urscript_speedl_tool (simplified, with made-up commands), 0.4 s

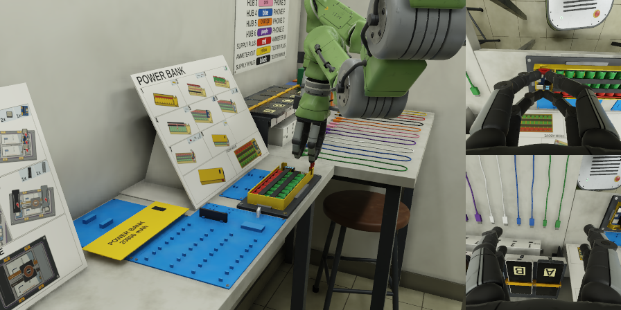R 233 277 1338, 0 100 0, -32 0 -95, 126, tips 18 -74 147, 18 74 147, -18 74 147, -18 -75 146. L 183 356 1100, -9 100 4, -42 0 -91, 5, tips 18 10 146, 18 -11 146, -18 -5 146, -18 6 146. Base. Camera 420, 1 31 95, 100 -3 0

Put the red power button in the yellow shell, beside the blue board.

right: speedl(in_tool([0.000, 0.000, 0.000, 0.00, 0.00, 0.00]), a=5)
right: rq_move(0)
right: set_thumb([0.000, 0.000, 0.000])
right: set_index([0.000, 0.000, 0.000])
right: set_middle([0.000, 0.000, 0.000])
right: set_ring([0.000, 0.000, 0.000])
left: speedl(in_tool([0.001, -0.002, 0.021, 0.02, -0.01, 0.00]), a=5)
left: rq_move(255)
left: set_thumb([0.000, 0.000, 0.000])
left: set_index([0.000, 0.000, 0.000])
left: set_middle([0.000, 0.000, 0.000])
left: set_ring([0.000, 0.000, 0.000])
set_base([0.000, 0.000, 0.000])
